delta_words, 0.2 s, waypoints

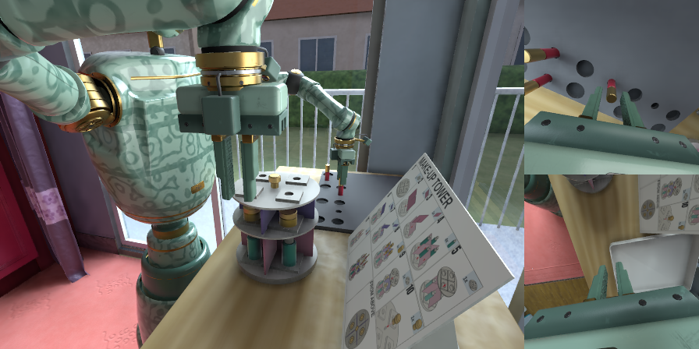R -33 139 306, -1 100 1, 97 1 -25, 17. L 272 392 920, 0 100 0, -1 0 -100, 33. Base. Camera 469, -1 37 93, 100 4 0

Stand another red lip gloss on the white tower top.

R right 0 cw 1 L down 9 cw 1 B500500501
